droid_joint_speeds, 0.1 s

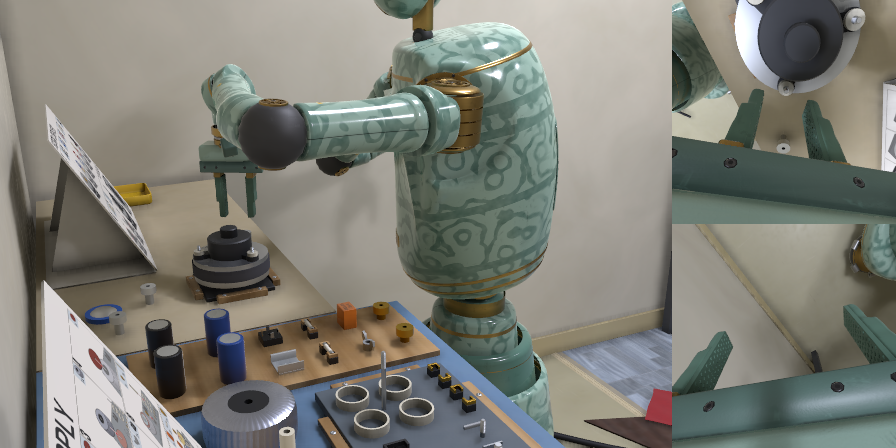R joints 57 22 123 126 83 131 -22, 34 -523 752, -2 -1 -100, 0 100 -1, 110. L joints 106 39 -87 115 132 -115 16, 454 144 940, 0 1 -100, 99 -15 0, 40. Torso joints 236. Base. Camera 269 1375 1328, 1 -95 -32, -100 0 -3

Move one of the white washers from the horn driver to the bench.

[0.00, 0.00, 0.00, 0.00, 0.00, 0.00, 0.00, 0.00, -0.12, 0.00, -0.01, 0.00, -0.14, 0.05, -0.04, 0.64, 0.000, 0.000, 0.000, 0.00]
